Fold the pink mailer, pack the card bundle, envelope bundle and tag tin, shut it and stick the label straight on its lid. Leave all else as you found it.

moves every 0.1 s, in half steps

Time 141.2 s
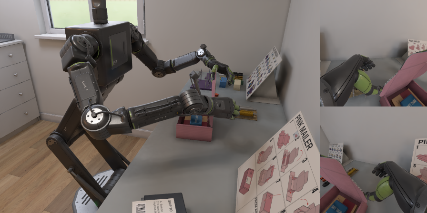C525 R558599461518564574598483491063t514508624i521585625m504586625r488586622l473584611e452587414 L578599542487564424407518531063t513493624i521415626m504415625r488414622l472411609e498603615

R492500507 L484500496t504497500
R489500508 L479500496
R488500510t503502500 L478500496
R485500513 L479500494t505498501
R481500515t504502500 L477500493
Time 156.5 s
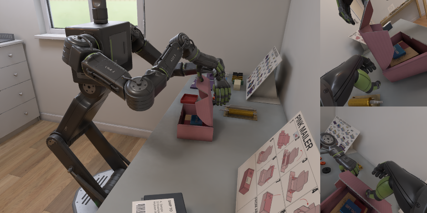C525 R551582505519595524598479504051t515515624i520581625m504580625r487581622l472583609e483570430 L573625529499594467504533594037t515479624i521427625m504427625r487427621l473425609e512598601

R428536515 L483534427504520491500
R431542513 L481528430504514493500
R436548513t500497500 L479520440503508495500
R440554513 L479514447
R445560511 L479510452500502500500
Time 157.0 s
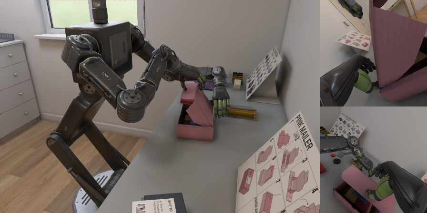C525 R534595508518595525598480504052t515514624i520581625m504580625r487581622l472583609e476579427 L569632512500595470515530594037t515479624i521427625m504427625r487427621l473425609e513600589

R455558509t500497500 L479510456
R472536506t499497500 L487504473
R490512502
R498500499498500499500
Rt499499500
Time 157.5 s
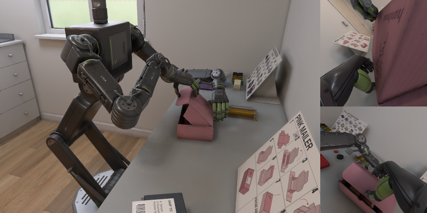C525 R529601509518595524598480504054t515512624i520581625m504580625r487581622l472583609e471584427 L567633507499595470516530594037t515479624i521428625m504427625r487427621l473425609e513601586

hold
R500502500502500501500t499500500
R507516499502500510500e503496499 L493498501i501500501
R513532496504500515500e502498501 L488498501
R511540496500500500500t499501500e487514498
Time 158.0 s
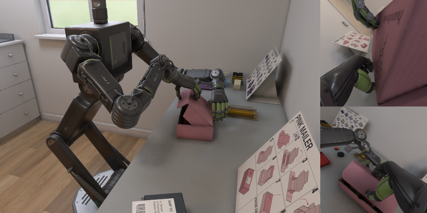C525 R531606508512596526599487504056t515510624i520581625m504581625r487581622l472583609e472584427 L566633508500595470515530594037t515479624i521427626m504427625r487427621l473425609e512601586

R504540497496500482500 L493500501
R501538498495500479500t500508500i500497500m501499500r500494500l500495500
R504534497497500483500t500510500i500496500m501498500
R508532497497500487500m500498500 Li501501499
R511530496497500492500t499510499i500498500r500499500
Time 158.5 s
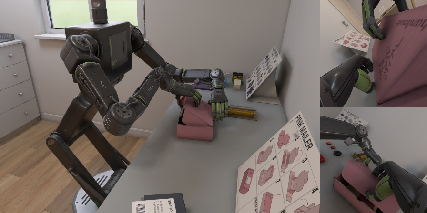C525 R533614508526594523596472505055t516509625i521578625m504580625r487577622l472578609e466591426 L566633508500595470515530594037t515479624i521428625m504427625r487427621l473425609e512602587

R508520497
hold
hold
Lt501500501
R498508499500500500500t500505500m500499500
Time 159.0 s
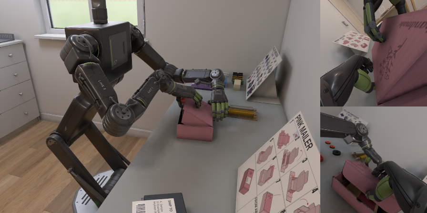C525 R534616508527593523595471505054t516511624i521578625m504580625r487577621l472578609e465592427 L566633508500595470515530594037t515479625i521428625m504427625r487427621l473425609e512602587

R493516501498500495500t500501500i500499500m500499500
R486520502497500492500t500498500i500502500m500502500r500502500l500502500 Lt501499500i501500500
R486518502
R486512502501500503500
R483508503502500505500t498503500m500501500l500503500
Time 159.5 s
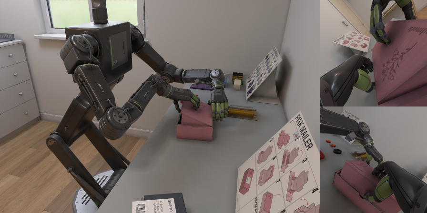C525 R531619508531593522594468505062t517505624i521580625m504584625r487580622l472580609e461595427 L566633508499595470515530594036t515479625i521428625m504427625r487427621l473425609e512602587

R482508504502500510500t499510500i500496500m500498500l500499500 Li501500501
R487508504505500521500t499510500r500499500l500498500e514486498
R492506503508500529500r500499500 Lt499500500
R496506503506500532500t500507500i500496500m500495500l500498500
R497508501506500532500t500508500i500496500m500494500r500499500l500497500
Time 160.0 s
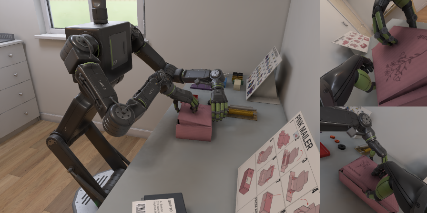C525 R529621509511596526599488504051t516513624i521575625m504583625r487582622l473578609e465592427 L565633508499595470515530594037t515479625i522427626m504427625r487427621l473425609e512602587

R497508501507500530500m500494500l500497500
R500508500505500525500t500505500m500495500l500496500
R499506502504500518500t499499500i500505500m500499500r500496500l500506500 Li500500499
R497506501503500513500t499492500i500509500m500504500r501500500l500510500
R498502499
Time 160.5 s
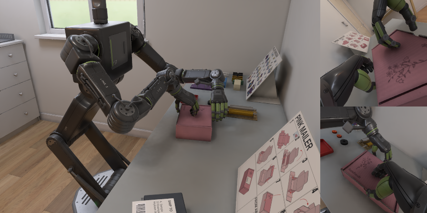C525 R528623509494595529600505504051t515514624i521580625m504580625r488582621l473583609e468589428 L565633508499595470515530594036t515479625i522428625m504427625r487427621l473425609e512602587

R498502499501500503500r500501500 Li499499500
hold
R497502501r499501501
hold
Rr499502501e486530515
R497504501e475556532
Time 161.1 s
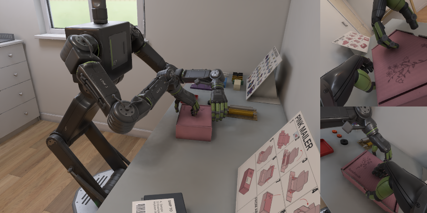C525 R528623509493595529600506504056t515511624i521582625m504582625r488582622l473585609e468591429 L565633508499595470515530594037t515479625i521427625m504427625r487427621l473425609e512602587

Re470564541
Re468560547
Re467558553
R497506501r500502501e469556558
Re470552564
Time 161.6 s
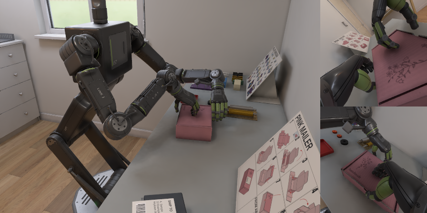C525 R528623509494595529600505504056t515511624i521582625m504582625r487582621l473585609e460607441 L565633508499595470515530594037t515479625i521427625m504427625r487427621l473425609e512602587

R496504500t500505500i500495500m500496500r500496501l500496500e472546564 L500496500t500494500i500504501m500505500r500504500l500505500
R493484501501500503500r500495500l500490500 L506480501i500504500r500505500
R492460503t500505500i500495500m500495500l500496500e522488500 L510460503t500494500i500506500m500505500r500505500l500506500
R496432500t500504500i500495500m500496500r500495500l500496500e543468486 L510434512t500494500i500507500m500505500r500505500l500505500
R495424493t500504500m500496500r500495500l500497500e538476501 L505420521t500495500m500505500r500505500l500505500
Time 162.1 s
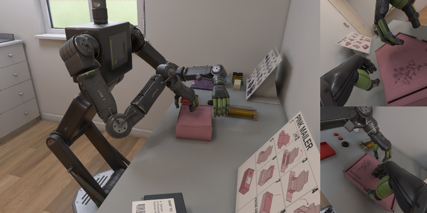C525 R528615509493595529600506504045t515517624i521576625m504576625r488577622l473578609e461609448 L567626509499595470516530594023t515472625i521434626m504434626r487433621l473432609e514599587

R478446455498500490500t500504500i500497500m500496500e488496479 L498438521503496499500t500495500i500506500m500506500r500505500l500504500
R458480410496502480500t500502500i501500500m500500501 L493470514506492501500t500494500i500507500m500506500r500505500l500504500
R445500381495502475500t500507499i500497500m500499500 L487492507510490503500t500494500i500507500m500506500r500505500l500504500
R444500376495502475500t500502500i500499500 L487494503510490503500t500494500i500507500m500506500r500505500l500504500
R447500377495502475500t500507499i500497500m500497499 L488494505508490502500t500494500i500507500m500506500r500505500l500504500
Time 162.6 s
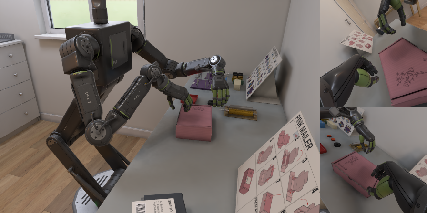C525 R518609486509596526599490503035t515523624i521572625m504573625r488573622l473575609e442609431 L566617512500597475509525596005t515463625i521444626m504443626r487441621l473438609e515597592

R450502381496502476500t500498500i500501500m500499500 L491492509508488502500t500494499i500506499m500506499r500505500l500504500
R448502385496502478500 L493492510509488500500m500502500r500506500l500508500
R449502387494502477500 L493492510508490502500t501492497i500505498m500502499l500506500
R452500395494502477500e358414462 L491494509508492502500t501494499i500504499m500500499
R458500405495502479500e381422483 L492494507508492502500t500495499
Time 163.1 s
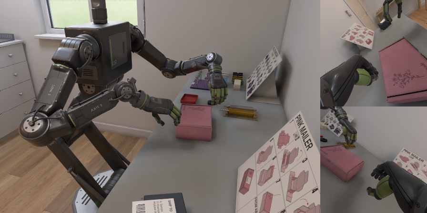C525 R506610455531593522595468502036t515522624i521573625m504572625r488573622l473575609e401591414 L564616515501598483499517598000t515457624i521448626m504448625r487448622l473447609e515597594

R459502408496502480500e395450513 L494494508508492502500
R455502397496502478500e400474539 L494494508508490502500
R450502390496502478500e411470540 L493494510508490502500m500501500
R453502394495504479500e434480538 L491492509508490502500
R458502401494504481500e457518550 L492494507506492501500
